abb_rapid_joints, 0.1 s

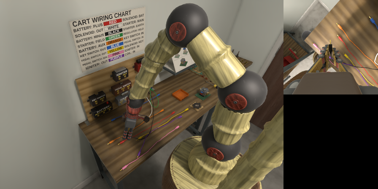R joints -2 4 40 115 33 15 -66, 455 54 1042, 13 15 -98, 59 -81 -5, 11. Torso joints 401. Camera 45 434 1833, 47 -59 -65, -78 -63 1
MoveAbsJ [-1.8,4.4,39.8,115.1,33.2,15.4,-65.8], vmax, fine, tool0;
g_MoveTo 11.4;
Set_torso [400.9];

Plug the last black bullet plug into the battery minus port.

MoveAbsJ [-2.9,13.8,32.6,112.5,27.3,12.8,-49.2], vmax, fine, tool0;
g_MoveTo 0.0;
